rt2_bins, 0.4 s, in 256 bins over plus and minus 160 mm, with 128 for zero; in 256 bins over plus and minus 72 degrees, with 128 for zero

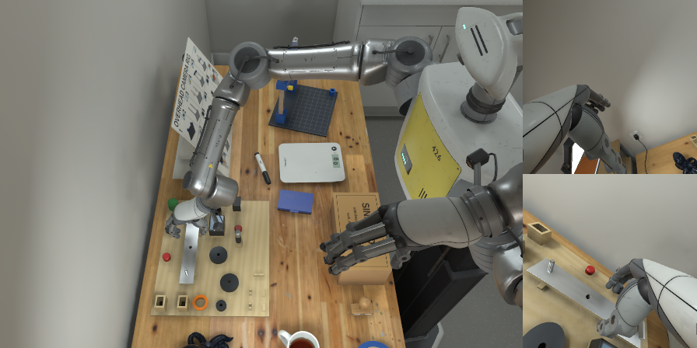R 685 -131 50, 0 0 -100, 99 -17 0, 60, tips 12 12 134, 26 88 135, 7 89 135, -11 44 71. L 385 289 659, 49 3 -87, -87 -1 -49, 104, tips 9 10 133, 25 -112 135, 6 -113 135, -11 -113 131. Base. Camera 571 541 1229, -9 -58 -81, -99 16 0

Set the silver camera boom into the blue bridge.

0 128 128 114 128 127 128 139 129 132 128 128 123 128 128 122 128 128 128 128 128 128 128 128 128 128 0 128 128 128 128 128 128 128 128 128 128 128 128 128 128 128
